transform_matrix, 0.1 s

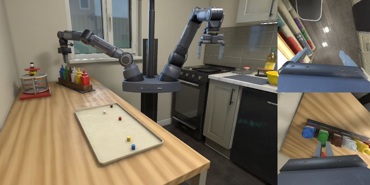R -108 -757 214, 0 0 -100, 36 93 0, 13. L 431 308 305, 0 0 -100, 0 100 0, 110. Base. Camera 1427 -101 395, -96 0 -29, 0 100 0
right matrix: -0.934 0.358 -0.003 -0.108 0.358 0.934 -0.002 -0.757 0.002 -0.003 -1.000 0.214; gripper: 0.013
left matrix: -1.000 0.000 -0.002 0.431 0.000 1.000 0.001 0.308 0.002 0.001 -1.000 0.305; gripper: 0.110
base: 0.000 0.000 0.000

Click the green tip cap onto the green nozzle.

right matrix: -0.934 0.358 -0.004 -0.108 0.358 0.934 -0.003 -0.761 0.002 -0.004 -1.000 0.208; gripper: 0.000
left matrix: -1.000 0.000 -0.001 0.431 0.000 1.000 0.002 0.308 0.001 0.002 -1.000 0.305
